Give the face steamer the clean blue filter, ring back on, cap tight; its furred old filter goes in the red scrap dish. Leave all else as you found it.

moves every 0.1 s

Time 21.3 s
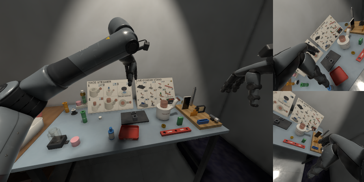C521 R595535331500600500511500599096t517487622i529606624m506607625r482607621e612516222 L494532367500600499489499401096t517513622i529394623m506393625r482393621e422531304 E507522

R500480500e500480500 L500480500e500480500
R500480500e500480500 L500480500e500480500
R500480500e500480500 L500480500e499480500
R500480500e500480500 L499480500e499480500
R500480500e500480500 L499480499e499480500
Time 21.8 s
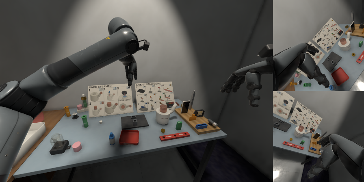C521 R596535331500600500511500599096t517487622i529606624m506607625r482607621e612516222 L494532367500600499489499401096t517513622i529394623m506393625r482393621e422531304 E507522

R500480500e500480500 L500480499e500480500
R500480500e500480500 L500480500e500480500
R500483499e502482500 L500483500e499481500
R500488499e503485499 L500488500e497484500
R499494500e502492500 L500494500
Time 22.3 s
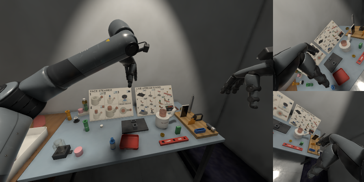C521 R596537331500600500511500599096t517487622i529606624m506607625r482607621e613516222 L494534367500600499489499401096t517513622i529394623m506393625r482393621e421531304 E507522

hold
hold
hold
hold
hold
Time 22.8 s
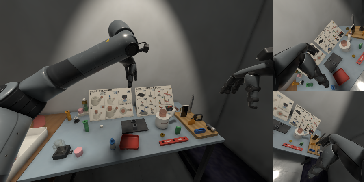C521 R595537331500600500511500599096t517487622i529606623m506607625r482607621e613516222 L494534367500600499489499401096t517513622i529394623m506393625r482393621e421530304 E507522

R501500500500500501500
R504504501501501503500
R507509502503503506500
R508514504504504510500e516521498
R505521508504504514500e518527500
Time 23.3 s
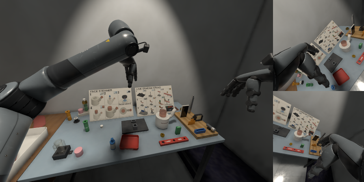C521 R598541333488599505516497599096t517487622i529606623m506607625r482607621e618522222 L494534367500600499489499401096t517513622i529394623m506393625r482393621e421530304 E507522

R496527512504503517500e521535505
R484531516504502519500e521541511
R470532520504499520500e519544518
R454531522503496520500
R441527520501494519500
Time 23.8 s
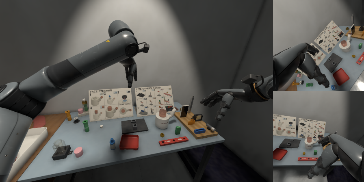C521 R581558342454588509515498599096t517487622i529606623m506607625r482607621e628544230 L494534367500600499489499401096t517513622i529394623m506393625r482393621e421530304 E507522

R432521516501492517500e504535534
R430516510501491514500e499527533
R434511504500491512500e496520531
R445506500500492509500e495514526
R462503498500494506500
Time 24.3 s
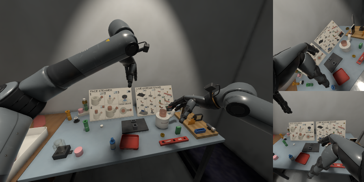C521 R549564345435576500500500600096t517487622i529606623m506607625r482607621e627558248 L494534367500600499489499401096t517513622i529394623m506393625r482393621e422530304 E507522

R480501498500497503500
hold
hold
hold
R500500500
B500500499
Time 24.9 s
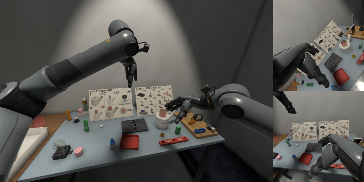C521 R543564345433575498498500600096t517487622i529606623m506607625r482607621e626560251 L494534367500600499489499401096t517513622i529394623m506393625r482393621e421530304 E507522

B500500493
B500500483
B500500471
R503500499 L503500499 B500500460
R503500499500500501500 B500500451
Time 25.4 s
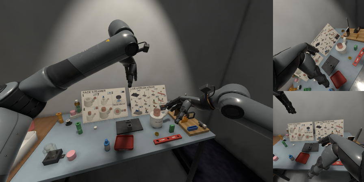C521 R543564345434575498498500600096t517487622i529606623m506607625r482607621e628560248 L494534367500600499489499401096t517513622i529394623m506393625r482393621e423530305 E507522

B500500444
L501499500 B500500437
R500499499 B500500431
B500500426
R501500499 L501500499 B500500423
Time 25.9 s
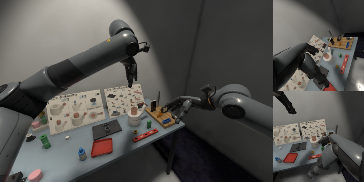C521 R544564345433574498498500600096t517487622i529606623m506607625r482607621e627560250 L494534367500600499489499401096t517513622i529394623m506393625r482393621e422530304 E507522

B500500421
B500500420
B500500421
B500500424
B500500429
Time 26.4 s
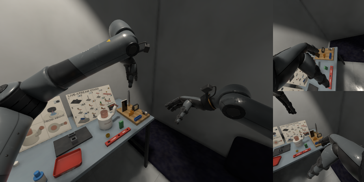C521 R544564345433574498498500600096t517487622i529606623m506607625r482607621e627560250 L494534367500600499489499401096t517513622i529394623m506393625r482393621e422530304 E507522

B500500434
B500500441
B500500449
B500500458
B500500468
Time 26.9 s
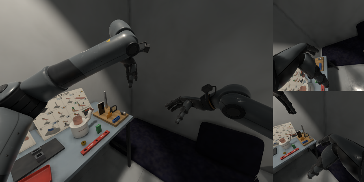C521 R544564345433574498498500600096t517487622i529606623m506607625r482607621e626560250 L494534367500600499489499401096t517513622i529394623m506393625r482393621e421530304 E507522

R498500500 L498500500 B500500478
B500500489
R498500501 L497500500 B502500497
R498499501 B507500500
R499500501 B514500501
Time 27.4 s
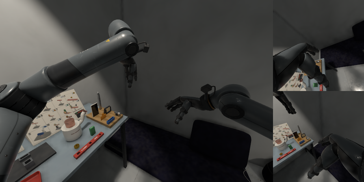C521 R543564345433574499498500600096t517487622i529606623m506607625r482607621e627560252 L494534367500600499489499401096t517513622i529394623m506393625r482393621e421530305 E507522

B522500501
B530500501
B537500500
B544500500
B549500500
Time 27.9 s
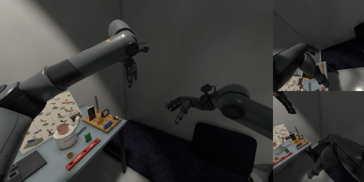C521 R543564345433574499498500600096t517487622i529606623m506607625r482607621e627560251 L494534367500600499489499401096t517513622i529394623m506393625r482393621e421530305 E507522

B554500500
B559500500
B563500500
B566500501
B568500501
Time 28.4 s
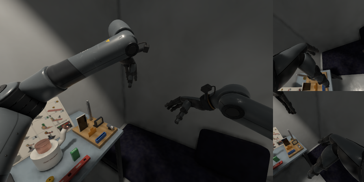C521 R543564345433574499498500600096t517487622i529606623m506607625r482607621e627560251 L494534367500600499489499401096t517513622i529394623m506393625r482393621e421530304 E507522

B569500500
B569500500
B568500500
B567500501
B565500500
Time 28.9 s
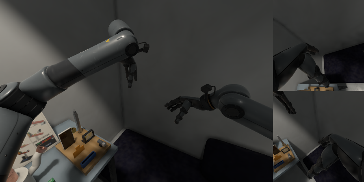C521 R543564345433574498498500600096t517487622i529606623m506607625r482607621e627560251 L494534367500600499489499401096t517513622i529394623m506393625r482393621e421530304 E507522

B562500500
B557500500
B553500501
B547500500
B541500500
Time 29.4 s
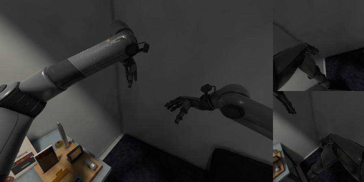C521 R543564345433574498498500600096t517487622i529606623m506607625r482607621e626560250 L494534367500600499489499401096t517513622i529394623m506393625r482393621e421530304 E507522

B535500500
B528500500
B520500500
B512500500
hold
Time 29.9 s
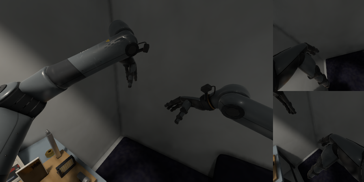C521 R543565345433574498498500600096t517487622i529606623m506607625r482607621e626560250 L494534367500600499489499401096t517513622i529394623m506393625r482393621e421530303 E507522

B501500505
B500500513
B500500523
R498500502 L498501502 B500500531
B500500540
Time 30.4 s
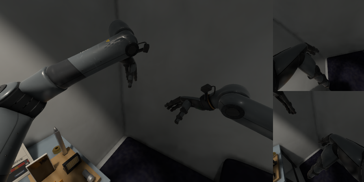C521 R543564345433574498498500600096t517487622i529606623m506607625r482607621e626560251 L494534367500600499489499401096t517513622i529394623m506393625r482393621e421530304 E507522

R498500500 B500500547
L498499499 B500500554
B500500560
B500500566
L499500500 B500500571
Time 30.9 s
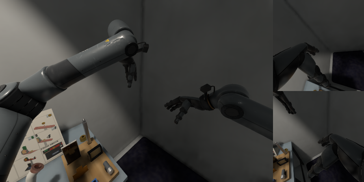C521 R543564345433574498498500600096t517487622i529606623m506607625r482607621e626560251 L493534367500600499489499401096t517513622i529394623m506393625r482393621e421530304 E507522

B500500576
B500500579
R499499500500499500500 B500500581
B500500582
B500500582
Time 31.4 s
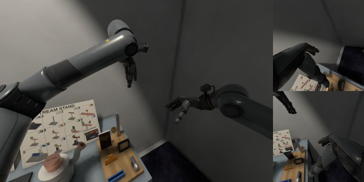C521 R543564345433574498497500600096t517487622i529606623m506607625r482607621e626560251 L493534367500600499489499401096t517513622i529394623m506393625r482393621e421530304 E507522

B500500581
B500500580
B500500577
R500500499 B500500572
R500500499 B500500567
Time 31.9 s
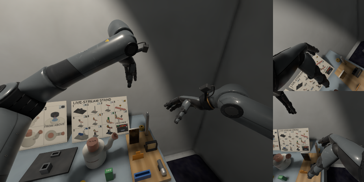C521 R543564345433574498497500600096t517487622i529606623m506607625r482607621e625560255 L493534367500600499489499401096t517513622i529394623m506393625r482393621e419530302 E507522

B500500562
B500500556
B500500548
R501500499 B500500540
B500500532
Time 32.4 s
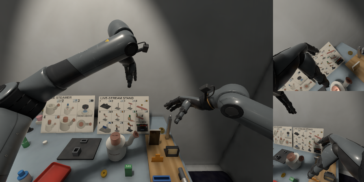C521 R543564345433574498497500600096t517487622i529606623m506607625r482607621e627560251 L493534367500600499489499401096t517513622i529394623m506393625r482393621e421530304 E507522

L502500499 B500500524
R501500500500501500500 B500500515
R502500500 L502500500
hold
hold
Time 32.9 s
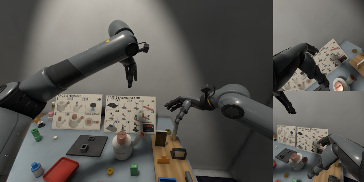C521 R543564345433574498498500600096t517487622i529606623m506607625r482607621e627560251 L494534367500600499489499401096t517513622i529394623m506393625r482393621e421530304 E507522

hold
hold
hold
E507506
E529524
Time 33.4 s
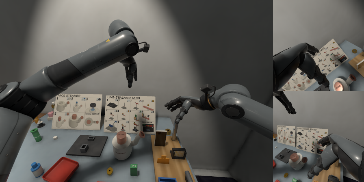C521 R544564345433574499498500600096t517487622i529606623m506607625r482607621e627560250 L495534367500600499488499401096t517513622i529394623m506393625r482393621e422530305 E507522

E562549
E592573
E607586
E603583
E580564
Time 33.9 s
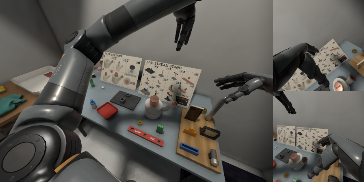C539 R586557322438574524536500593096t517487622i529606623m506607625r482607621e626553203 L549527361500600499451499413096t517513622i529394623m506393625r482393621e458523331 E530540

hold
hold
hold
hold
hold
hold
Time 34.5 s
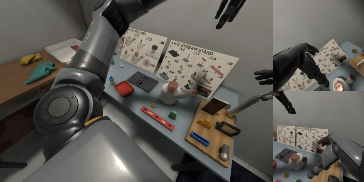C549 R604553303444574537556500583096t517487622i529606623m506607625r482607621e618549178 L576523350499600499434499425096t517513622i529394623m506393625r482393621e481519340 E542550

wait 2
Lr500505501
Lr502527499
Lr505559479
Lr504560453
Lr502537449
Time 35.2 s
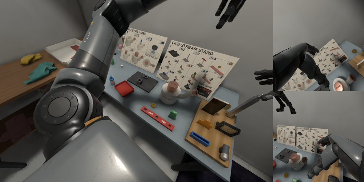C549 R604553303444574537556500583096t517487622i529606623m506607625r482607621e618549178 L576523350499600499434499425096t517513622i529394623m506393625r487457590e481519340 E542550

hold
Lr500500489
Lr500500496
R498503502t500504501i500496501m500496500r500496500 L499502500500503500500t500496501i500504501m500504500
R494512508500499500500t500509502i499491501m500490500r501490500 L497508500500512500500m500505500
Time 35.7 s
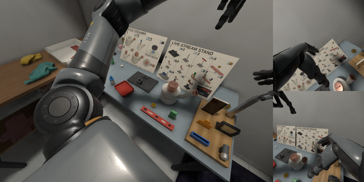C549 R604555304444574537556500583096t517489623i529603624m506605625r482604621e618549179 L576524350499600500430499428096t517511622i529396624m506395625r487460567e481520341 E542550

R490522516t500511501i499489501m500488500r501488500 L495516500500522500500t500496501i500504501m500505500
R486532523500498500500i499495500m500490500r501490500 L492524502500531500500t500495501i500505500m500505500
R482537527501497501500t500505500i500495500m500495500r500495500 L491528502500537500500t500495501i500502500m500501500
R481539528501497501500i500498500m500499500 L490528501500540500500t500490502i500504501m500503501r500500498
R481540526t500507501i500494500m500498500 L491528500500540500500t500499500i500501500m500501500r500500499
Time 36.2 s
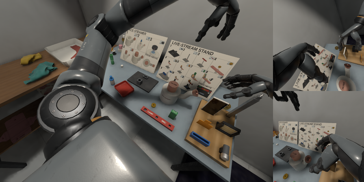C549 R595573317442573535552501586077t517500624i528593625m506594625r483593621e620560189 L572537350499600501401499484085t517502624i528402625m506400625r487460566e470531345 E542550

R481540525500498500500t500501500i500499500m500499500 L491528500500540500500t500496501i500503501m500503500e492519504
R481536523501498500500 L491529500499540500500t500493501i500504501m500505500r500500497e499517503
R484528517501499500500 L491529501499540500500t500502500i500499500m500501500r500500501
R488519511500499500500 L491529500500541501500t500504499
R495509504 L492528499500540501500
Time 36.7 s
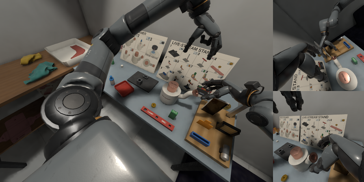C549 R587588326441573533549500587075t517501624i528592625m506593625r483593621e618571200 L567552350500600501414499551082t517502625i528403625m506403625r487460566e471541346 E542550

R499502500 L492529499500540501500i500499499
L491529500500540501500m500499500
L491529500500540501500
Re500500500 L492529500500541501500e522500496
Re500500500 L492529500500541501500e519487496
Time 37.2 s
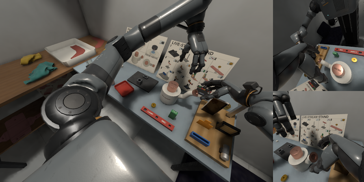C549 R587589326441573533549500587075t517501624i528592625m506593625r483593621e618572200 L562569350500600500481500598086t517504624i528402625m506402625r487460567e482547345 E542550

L492528500501540501500e517482495
L492528500501540500500e518483495
L492528500500540500500e516481493
L492528500500540501500e515478491
L493528500501539501500e515479491
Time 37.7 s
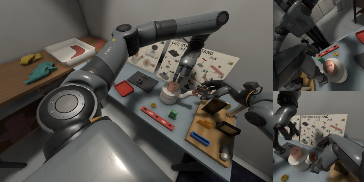C549 R587589327441573533549500587075t517501624i528592625m506593625r483593621e618572200 L558585350500600500554500584086t517504624i528402625m506402625r487460567e491536342 E542550

L494525500501536500500e512485493
L496520500501529500500e509495496
L498514500500520500500e506498497
L499507500500509500500e503500499
hold
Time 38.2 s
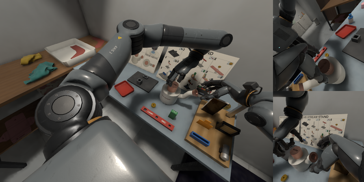C549 R587589327441573533549500587075t517501624i528592625m506593625r483593621e618572200 L556593350500600500582500557086t517504624i528402625m506402625r487460567e495533340 E542550

hold
R496505503t500502500i500499500m500498500r500499500 L499507499t500499500i500503500m500501500e500497499
R493511507501500500500t500507500i499493500m500493500r501493500 L498516498t500495500i499506500m500505500e501496499
R491514508t500501500i500499500m500499500 L499519499e502500499
R490514507t500509500i500495500m500498500r501494500 L500519500t500496500i500504500m500505500e503505500
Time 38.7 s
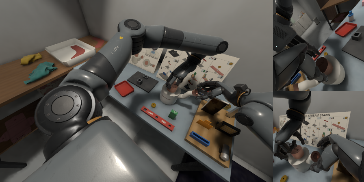C549 R584594329441573534549500587068t517504624i527589625m506589625r484587621e616575202 L556600349500600500582500558076t517500624i528408625m506406625r487460567e496532340 E542550

R489513506t500502500i500498500m500498500r500499500 L500518500m500501500e501509501
R490510505t500504500i500496500m500495500r500496500 L500515499501500500500t500492501i500505501m500504500r500500498
R495506503t500503500i500495500m500495500 L500509499t500499500i500501500m500501500r500499500
Rm500495500 Lt500494500i500503500m500504499r500500499
Rt500511500i500494500m500497500 Lt500502499i500498500m500500499r500500501
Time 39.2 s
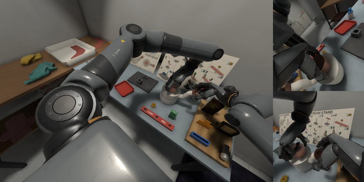C549 R581597331441573534549500587056t517510624i527582625m506583625r484583621e615578205 L556605349500600501582500558067t517495624i527411625m506410624r487460566e496536340 E542550

Rt500501500i500499500 Li500498500m500499500
Rt500505500i500496500m500498500r500495500 Lt499500500i500503500m500503501
Rt499500500i500498500m500498500r500498500 Lt500495500m500505501
Rt500504500i500495500m500495500r500495500 Lm500505500
Rt500504500i500495500m500495500r500495500 Lt500496500i500505500m500505500
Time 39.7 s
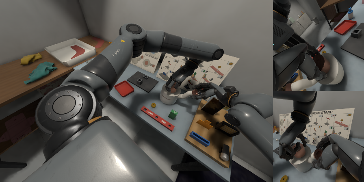C549 R581597331441573534549500587047t517516624i526578625m506580625r484580621e615578205 L556605349500600501582500558062t517493624i527414625m506414625r487460567e496536340 E542550

Ri500495500m500495500 Lt500496500i500505500m500505500
Rt500504500i499495500m500495500r500495500 L499500500t500496500i500505500m500505500
Rt500504500i499495500m500495500r500495500 Lt500501500i500505500m500505500
Rt500504500i499494500m500495500r500495500 Li500505500m500505500
Rt500499500i499494500m500495500r500495500 Li500501500m500505500
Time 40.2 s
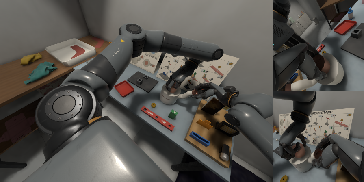C549 R581597331441573534549500587033t517521624i526569625m506571625r485571621e615578205 L555605349500600501582500558055t517493624i527421625m506421625r487460567e496536340 E542550

Ri499494500m500495500r500495500 Lt500493500i500502500m500502499
R500500500i500499500m500495500r500495500 Lt501480498i500507499m500506498r500500497
Rm500495500r500495500 Lt502470495i499512498m500511496
Rm500495500r500495500 Lt502470495i499514498m500513497r500500497
Rt501512498i499492498m500497499r500495500 Lt502469494i499516497m500516496r500500497
